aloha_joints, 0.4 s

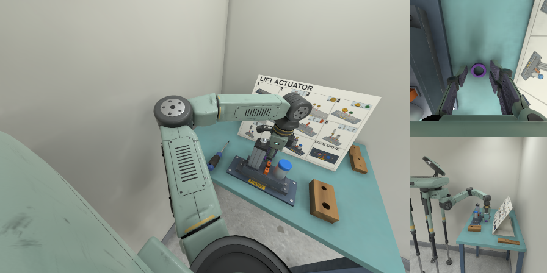R joints -58 106 86 110 74 88 -142, 686 14 19, 0 0 -100, 100 1 0, 47. Torso joints 599. Base. Camera 226 45 484, 62 40 -68, 54 -84 0
[-1.019, 1.850, 1.509, 1.920, 1.287, 1.534, -2.485, 0.39, 0.599, 0.000, 0.000, 0.000]

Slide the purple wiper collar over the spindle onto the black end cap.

[-1.017, 1.850, 1.509, 1.918, 1.287, 1.534, -2.486, 0.00, 0.599, 0.000, 0.000, 0.000]
